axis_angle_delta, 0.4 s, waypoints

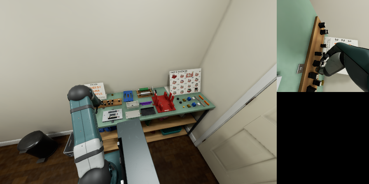R 132 -668 42, -42 -45 -79, 73 -68 0, 12, tips 15 28 124, 15 65 126, 7 43 75. Base. Head -105 41. Camera -82 92 797, -20 -73 -66, -97 26 0

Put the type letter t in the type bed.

position: 0.0 0.0 0.0; rotation: 0.22 0.40 -0.89 0.1; gripper: 0.0; thumb: 0.0 0.6 0.0; index: 0.1 -1.0 -0.1; middle: 0.0 0.0 0.0
